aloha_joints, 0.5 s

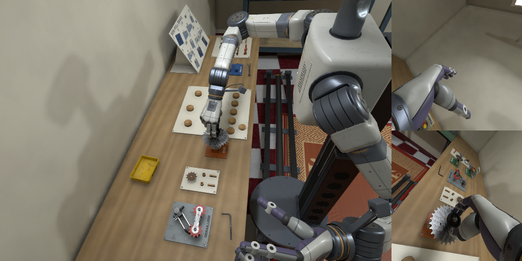R joints 77 30 -99 112 70 -42 7, 421 42 127, 0 2 -100, 18 98 2, 37, tips 16 21 124, 24 73 125, 6 73 125, -10 42 56, -22 42 51. L joints -44 13 81 135 114 -22 30, 257 538 448, 95 -30 14, -24 -91 -35, 96, tips 15 12 123, 21 -106 124, 4 -106 125, -13 -107 122, -28 -104 102. Torso joints 777. Base. Camera 287 715 890, 21 -64 -74, -97 -21 -9
[-0.766, 0.222, 1.414, 2.352, 1.988, -0.388, 0.515, 1.00, 0.015, 0.012, 0.123, 0.021, -0.106, 0.124, 0.004, -0.106, 0.125, -0.013, -0.107, 0.122, -0.028, -0.104, 0.102, 1.345, 0.529, -1.724, 1.959, 1.213, -0.735, 0.115, 0.39, 0.016, 0.021, 0.124, 0.024, 0.073, 0.125, 0.006, 0.073, 0.125, -0.010, 0.042, 0.056, -0.022, 0.042, 0.051, 0.777, 0.000, 0.000, 0.000]

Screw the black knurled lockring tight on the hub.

[-0.767, 0.224, 1.413, 2.351, 1.987, -0.386, 0.516, 1.00, 0.015, 0.012, 0.123, 0.021, -0.106, 0.124, 0.004, -0.106, 0.125, -0.013, -0.107, 0.122, -0.028, -0.104, 0.102, 1.120, 0.392, -1.586, 2.124, 0.475, -1.438, 1.300, 0.23, 0.016, 0.032, 0.122, 0.023, 0.068, 0.124, 0.006, 0.067, 0.123, -0.010, 0.043, 0.056, -0.021, 0.041, 0.052, 0.777, 0.000, 0.000, 0.000]
